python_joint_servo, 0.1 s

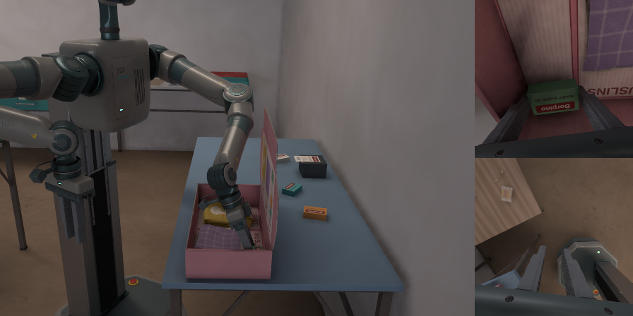R joints 53 102 -75 138 78 -70 -40, 297 -492 191, 0 1 -100, -98 17 0, 30. L joints 79 -11 -118 68 63 -63 120, 653 -157 40, 39 4 -92, -40 91 -14, 84. Torso joints 817. Base. Camera 1025 -1195 752, -36 87 -34, 92 39 3
right.servo_j([0.924, 1.776, -1.317, 2.413, 1.361, -1.220, -0.706])
right.gripper.move(0.030)
left.servo_j([1.378, -0.198, -2.059, 1.180, 1.098, -1.107, 2.087])
left.gripper.move(0.084)
torso.move(0.817)
base.move(0.000, 0.000, 0.000)

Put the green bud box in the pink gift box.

left.servo_j([1.355, -0.205, -2.065, 1.145, 1.086, -1.090, 2.075])
left.gripper.move(0.081)
